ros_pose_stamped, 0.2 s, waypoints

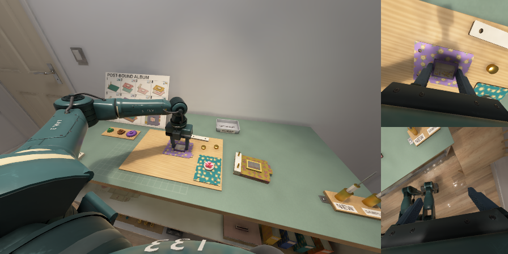R 304 -372 251, 0 0 -100, 0 -100 0, 110. L 463 297 23, 0 0 -100, 29 -96 0, 56. Base. Head 29 36. Camera 106 43 453, 71 39 -59, 49 -87 0
right_pose: {position: {x: 0.3036, y: -0.3725, z: 0.2515}, orientation: {x: -1.000, y: 0.000, z: 0.000, w: 0.000}}
right_gripper: {position: 0.1100}
left_pose: {position: {x: 0.4630, y: 0.2973, z: 0.0229}, orientation: {x: -0.990, y: -0.144, z: 0.002, w: 0.002}}
left_gripper: {position: 0.0556}
base: {forward: 0.0000, left: 0.0000, turn_left: 0.000}
head: {pan: 0.507, tilt: 0.629}

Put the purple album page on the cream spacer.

left_pose: {position: {x: 0.4628, y: 0.2973, z: 0.0232}, orientation: {x: -0.990, y: -0.144, z: 0.001, w: 0.002}}
left_gripper: {position: 0.0172}
base: {forward: -0.0002, left: 0.0002, turn_left: 0.000}
